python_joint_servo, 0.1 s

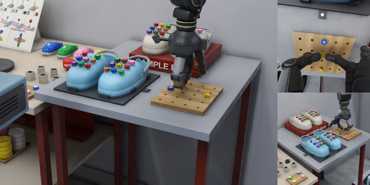R joints 24 45 -4 96 5 38 -28, 692 -316 881, 0 0 -100, 100 -4 0, 11, tips 0 -21 158, 30 116 164, 0 14 160, -30 118 162. Torso joints 532. Camera -504 -618 1386, 86 32 -40, 36 -93 1
arm.servo_j([0.410, 0.793, -0.075, 1.680, 0.084, 0.670, -0.486])
arm.gripper.move(0.011)
arm.move_thumb(0.000, -0.021, 0.158)
arm.move_index(0.030, 0.116, 0.164)
arm.move_middle(0.000, 0.014, 0.160)
arm.move_ring(-0.030, 0.118, 0.162)
torso.move(0.532)

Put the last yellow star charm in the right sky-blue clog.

arm.servo_j([0.392, 0.742, -0.075, 1.696, 0.076, 0.703, -0.480])
arm.gripper.move(0.000)
arm.move_thumb(0.000, -0.017, 0.156)
arm.move_middle(0.000, 0.009, 0.158)
